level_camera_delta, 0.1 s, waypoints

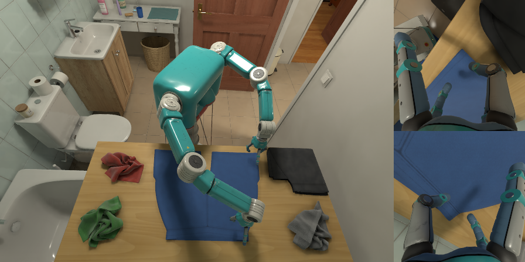R 251 972 162, -1 100 0, 100 1 0, 49, tips 0 -31 123, 96 0 109, 0 31 123, -96 0 109. L 385 978 539, 0 100 -8, 100 0 -9, 50, tips 0 32 123, 95 0 110, 0 -31 123, -94 0 111. Base. Camera 1881, 4 82 57, 100 -4 0

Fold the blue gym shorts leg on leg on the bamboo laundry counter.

R503514492499503500501t500500500i500500500m500500500r500500500 L499512495499493501501t500500500i502500498m500500500r497500497 B500500500
